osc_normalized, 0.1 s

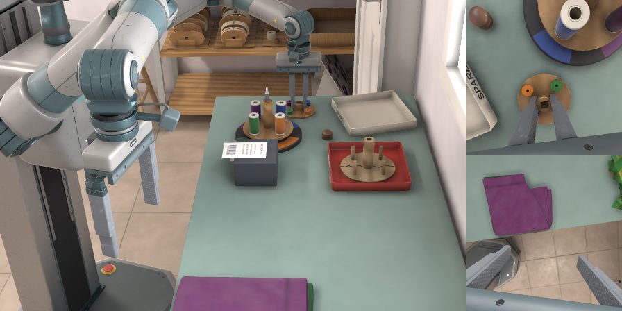R 515 -506 366, 0 0 -100, 0 -100 0, 128. L 473 554 25, 0 0 -100, -96 -27 0, 24. Base. Camera 1014 -1248 1031, -33 78 -53, 93 36 -5

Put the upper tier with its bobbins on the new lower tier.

[0.000, 0.000, 0.000, 0.000, 0.000, 0.000, -1.00, -0.002, 0.005, 0.064, 0.000, 0.000, 0.000, 1.00, 0.000, 0.000, 0.000]
